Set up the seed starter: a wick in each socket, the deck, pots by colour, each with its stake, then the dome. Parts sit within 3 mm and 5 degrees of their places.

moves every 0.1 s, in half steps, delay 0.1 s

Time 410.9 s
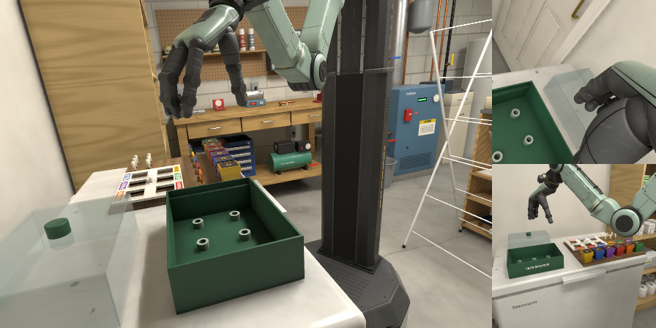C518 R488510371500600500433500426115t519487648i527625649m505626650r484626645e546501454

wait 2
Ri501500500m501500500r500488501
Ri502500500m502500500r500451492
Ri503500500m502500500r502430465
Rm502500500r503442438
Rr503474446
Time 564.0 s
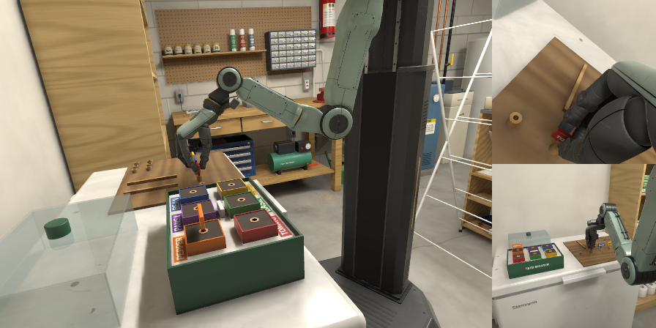C518 R461559441500600500404500472003t520544649i531565651m508566650r486549578e567539460

R500470500r500501497
R501458498
R507452485
R512452468
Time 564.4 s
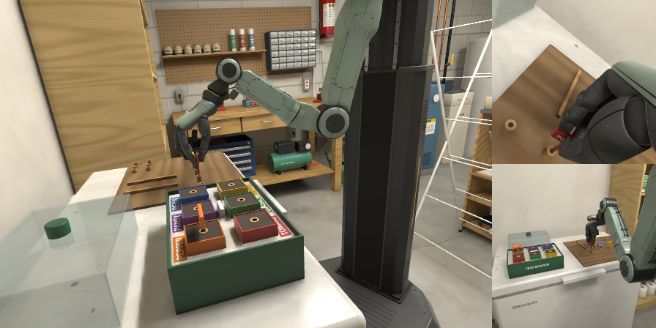C518 R462552441499600500404499473003t520544649i531566651m508567650r486550574e564539460

R522456442
R532464418
R537472407
R538476405
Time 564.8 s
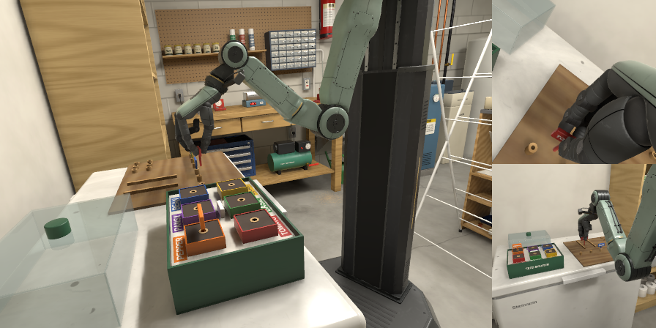C518 R467543426499600500404499473003t520544649i531566651m508567650r486550574e562538457

R538480405
R538484405
R539488404
R539488404498498499500
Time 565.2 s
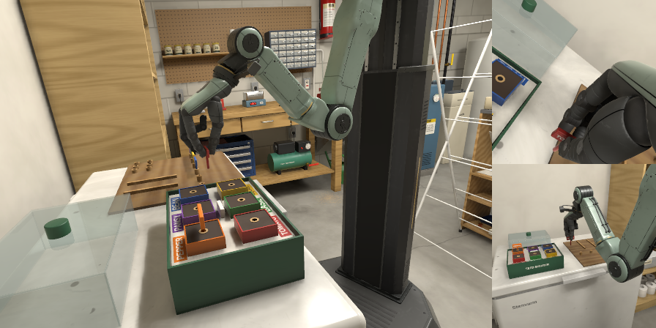C518 R476539405499600501404499473003t520544649i531566651m508567650r486550574e562537450

R539490404
R537490403
R539488404
R539488404
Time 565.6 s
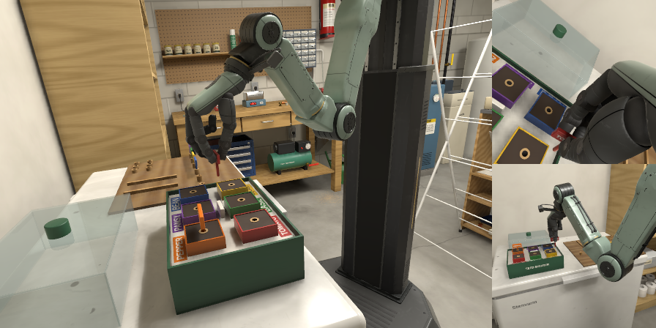C518 R484537384499600500404500472003t520544649i531566651m508567650r486550574e562536441

R539490404
R539492404
R538494405
R538496405
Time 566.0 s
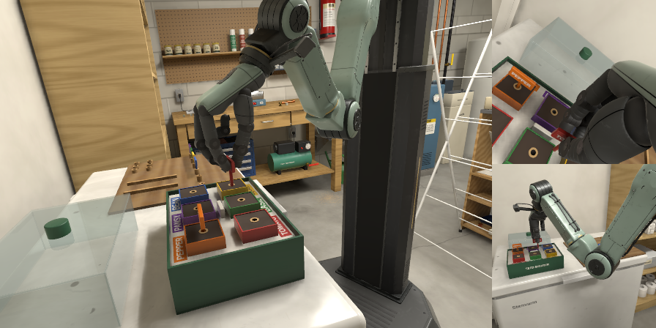C518 R493535363500600500404500472002t520544649i531566651m508567650r486550574e561532430

R536500411498498499500
R533504421
R521512448
R510518474
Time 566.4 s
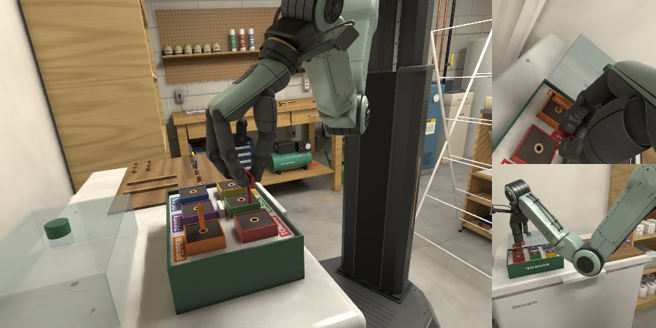C518 R501535344500600500404500471002t520544649i531566651m508567650r486550574e562528419

R504512491
R501504498
R500500500500500500500
hold
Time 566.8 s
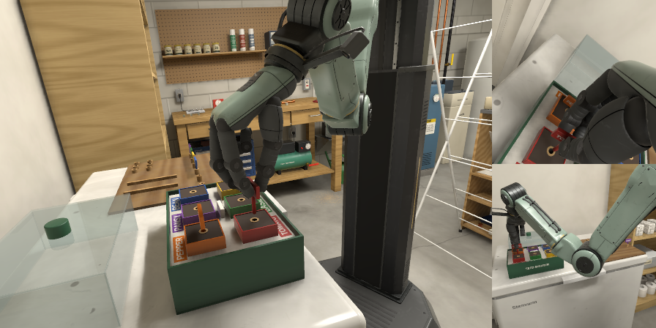C518 R501538342500600500404500471002t520544649i531566651m508567650r486550574e563528418

hold
R497502501498504499500
R497506503498508499500
R498508504498508499500
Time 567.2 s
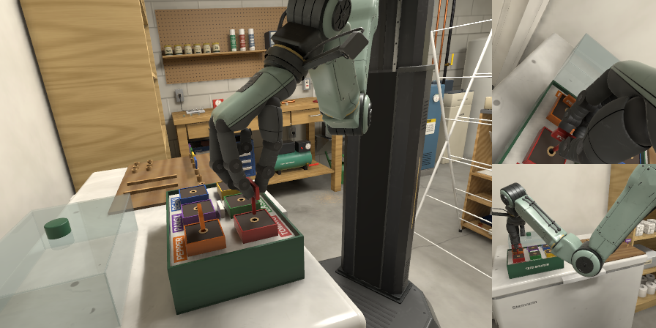C518 R501538342500600499404500473002t520544649i531566651m508567650r486550574e563528418

R500510500
R500514500
R500518500
R500522500
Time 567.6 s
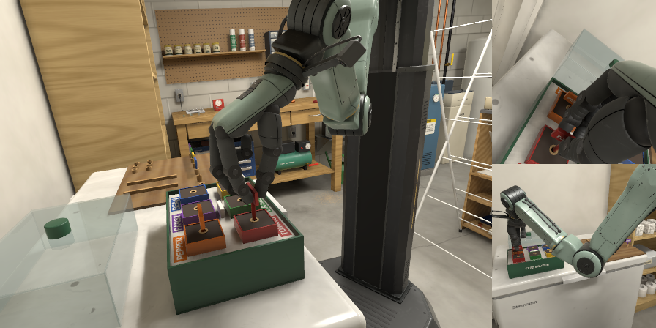C518 R501541342501600499403500476002t520544649i531566651m508567650r486550574e564528419

R500526500i499497499m500499500r500500499
R500518500
hold
hold
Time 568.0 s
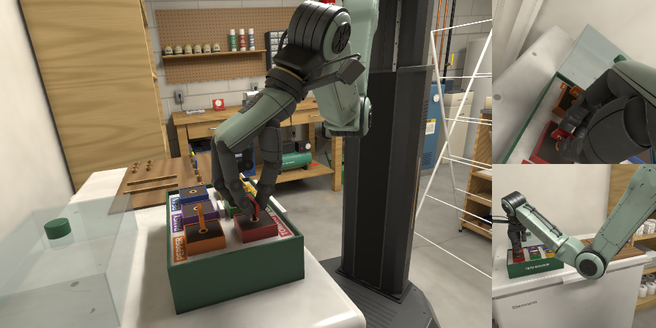C518 R501545342501600499403500476003t520544649i531566651m508567651r486550573e565530420

Rt501503499i499498499
Rt500501500i500499500m500499500
Rt500499500i500501500m500501500
hold
Rt500499500i500501500m500501500
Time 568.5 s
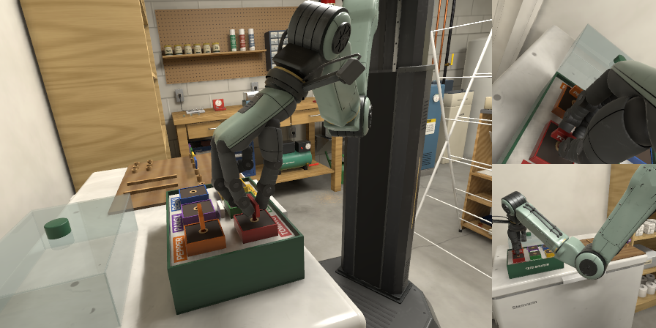C518 R501545342501600499403500476004t519543649i531566651m509568651r486550573e565530420

Rt500499500i500502500m500502500
Rt500497500i500503500m500503500
Rt500494500i500508500m500506500r500499502
Rr500499504
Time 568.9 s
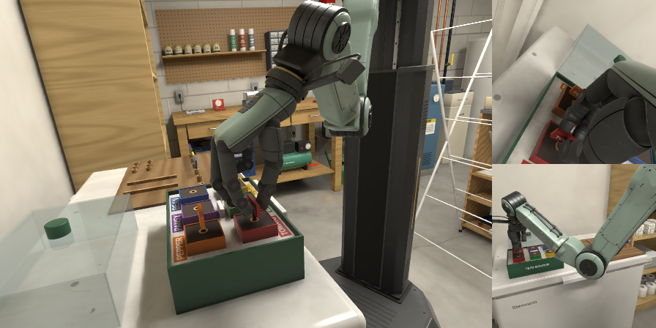C518 R501545342501600499403500476009t519541649i531569651m509571651r486550573e565530420

Ri500505499m500503499r500499505
Rt500500499
Rr500500502
hold
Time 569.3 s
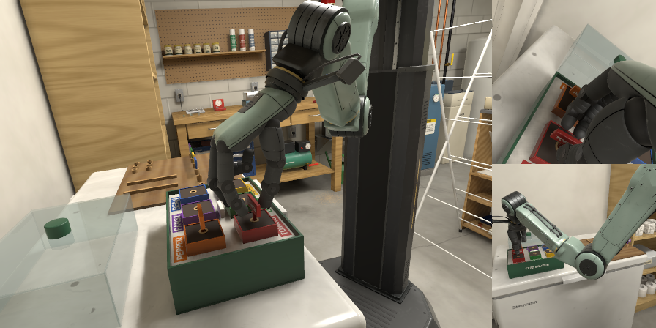C518 R501545342501600499403500476018t519538649i531575650m509574650r486548578e565530420

Ri500499500r500500501
hold
hold
R502482501
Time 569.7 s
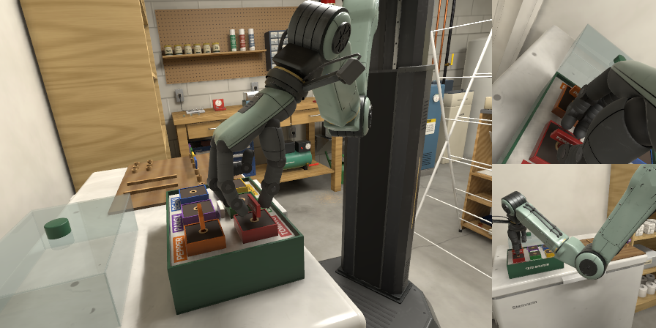C518 R501545342501600499403500476017t519538648i531574650m509574650r486548579e565530420

R500466504
R493468521
R483482543
R474494572
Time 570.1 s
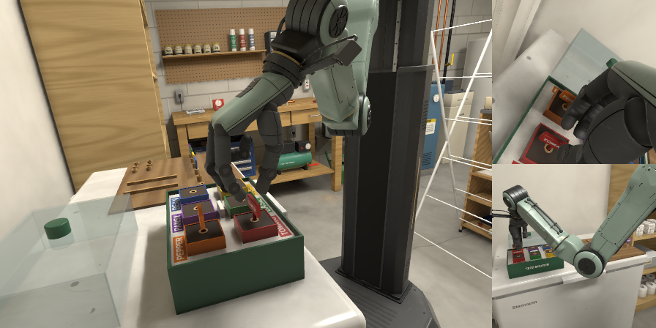C518 R500539345500600499403500476017t519538648i531574650m509574650r486548579e564529420

R467500593500498500500
R465506603
R464506604
R462508604
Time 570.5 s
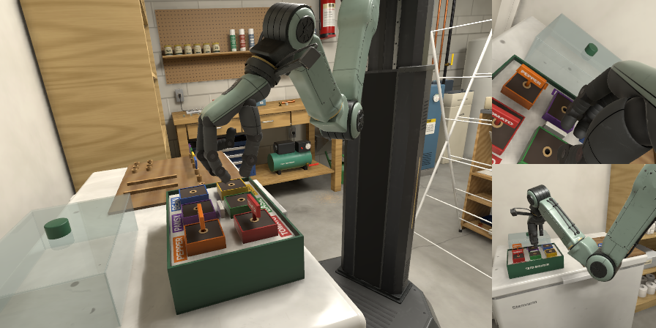C518 R493540365500600498403500475017t519538648i531574650m509574650r486548579e563533431

R463508602
R462508604
R462508604502500501500
R464510604
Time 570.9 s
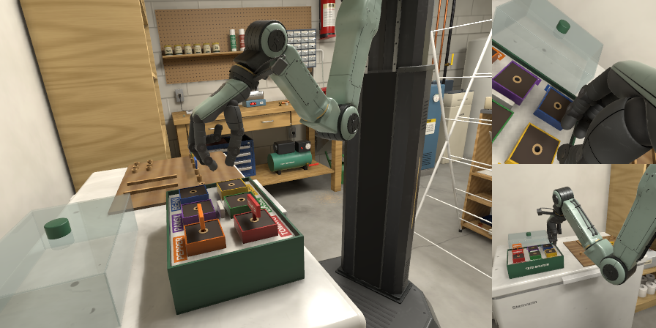C518 R485541388501600498403500475017t519538648i531574650m509574650r486548579e565537443

R465510603
R463508602502500501500
R462508604
R462508604
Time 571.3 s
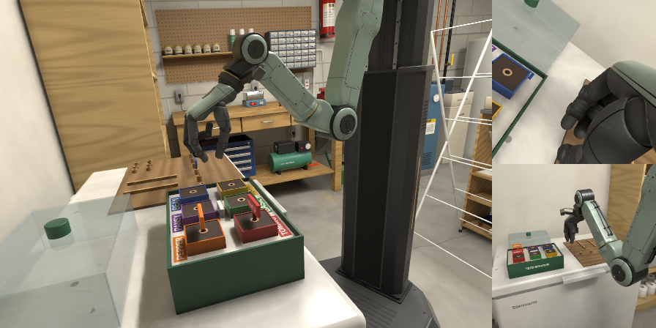C518 R477543411500600499403500474017t519538648i531574650m509574650r486548579e566538452

R464510604502500501500
R465510603
R465508603
R463508602502500501500
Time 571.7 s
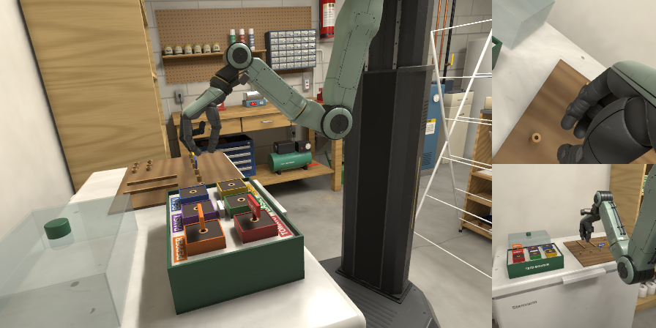C518 R469545434500600499403500474017t519538648i531574650m509574650r486548579e565539458

R462510604
R462508604
R462508604502500501500
R463508602
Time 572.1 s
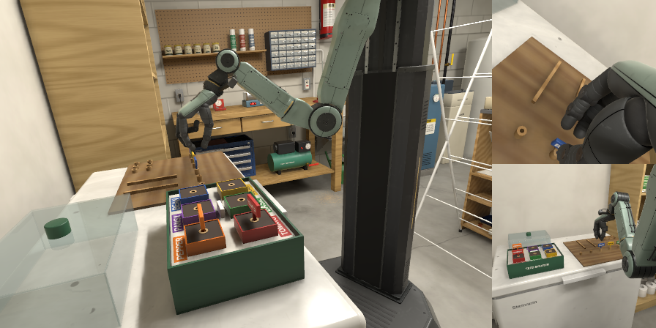C518 R460547457500600499404500473017t519538648i531574650m509574650r486548579e560538464

R465508603
R464508604502500501500
R464508604
R463508602
